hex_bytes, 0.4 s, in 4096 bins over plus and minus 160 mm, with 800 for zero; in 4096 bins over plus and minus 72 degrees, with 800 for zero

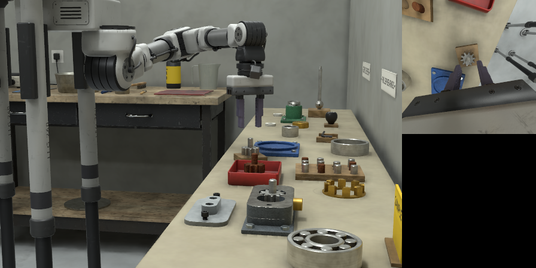R 125 204 1482, 0 100 0, -96 0 -29, 36. Base. Camera 1167, 0 16 99, 100 0 0

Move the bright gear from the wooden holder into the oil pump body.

7E67EB841800800800AB8800800800
